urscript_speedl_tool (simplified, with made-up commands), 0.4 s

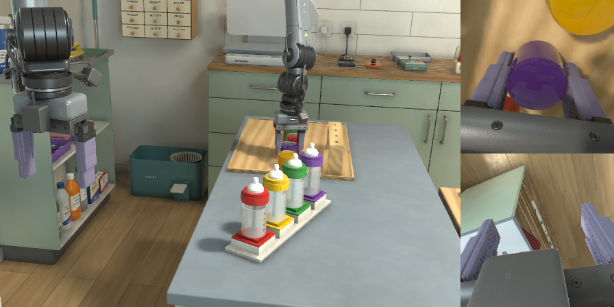R -256 324 780, 0 100 0, -95 0 32, 94. L 189 575 1591, 0 100 0, -100 0 -9, 55. Base. Camera 605, 1 35 94, 100 -2 0

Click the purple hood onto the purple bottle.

right: speedl(in_tool([0.000, 0.000, 0.000, 0.00, 0.00, 0.00]), a=5)
right: rq_move(0)
left: speedl(in_tool([0.001, 0.000, -0.046, 0.00, 0.00, 0.00]), a=5)
left: rq_move(130)
set_base([0.000, 0.000, 0.000])
